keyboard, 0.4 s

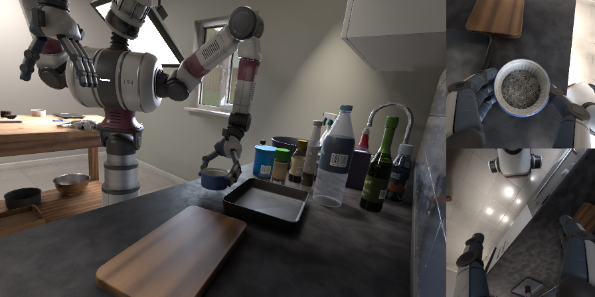R -396 -4 583, 0 100 0, 100 0 0, 126, tips 0 -75 145, 23 74 147, 0 74 147, -23 74 147. L 3 253 721, -29 71 -64, -91 0 41, 81, tips 0 51 145, 23 -46 147, 0 -47 146, -23 -43 147. Camera 304, 2 22 98, 100 -10 0

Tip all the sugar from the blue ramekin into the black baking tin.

L> d24 r43 s3 i12 l5 x15
